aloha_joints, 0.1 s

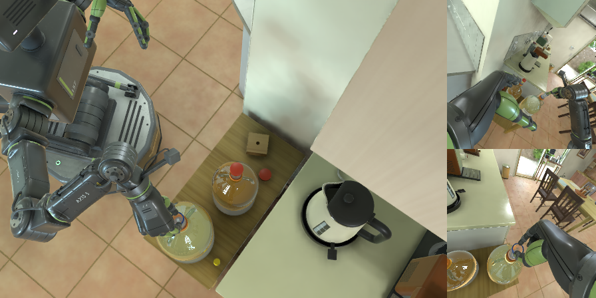R joints 126 53 -85 83 68 -110 84, 514 -395 375, 24 13 -96, 48 -88 0, 6, tips 15 31 124, 15 62 125, 6 44 75, -10 40 66, -22 39 60. L joints 125 16 -45 103 -101 97 -45, 321 -73 542, 19 -88 -43, -96 -25 10, 96, tips 15 12 123, 21 -106 124, 4 -106 125, -13 -107 122, -28 -104 102. Torso joints 43. Base. Camera 653 -532 1399, -6 30 -95, 98 20 0
[2.174, 0.272, -0.789, 1.791, -1.762, 1.690, -0.789, 1.00, 0.015, 0.012, 0.123, 0.021, -0.106, 0.124, 0.004, -0.106, 0.125, -0.013, -0.107, 0.122, -0.028, -0.104, 0.102, 2.196, 0.929, -1.480, 1.447, 1.188, -1.920, 1.461, 0.06, 0.015, 0.031, 0.124, 0.015, 0.062, 0.125, 0.006, 0.044, 0.075, -0.010, 0.040, 0.066, -0.022, 0.039, 0.060, 0.043, 0.000, 0.000, 0.000]

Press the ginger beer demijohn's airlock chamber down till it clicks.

[2.174, 0.270, -0.791, 1.790, -1.763, 1.690, -0.790, 1.00, 0.015, 0.012, 0.123, 0.021, -0.106, 0.124, 0.004, -0.106, 0.125, -0.013, -0.107, 0.122, -0.028, -0.104, 0.102, 2.182, 0.937, -1.481, 1.460, 1.189, -1.913, 1.469, 0.06, 0.015, 0.031, 0.124, 0.015, 0.062, 0.125, 0.006, 0.044, 0.074, -0.010, 0.040, 0.066, -0.022, 0.039, 0.060, 0.042, 0.000, 0.000, 0.000]
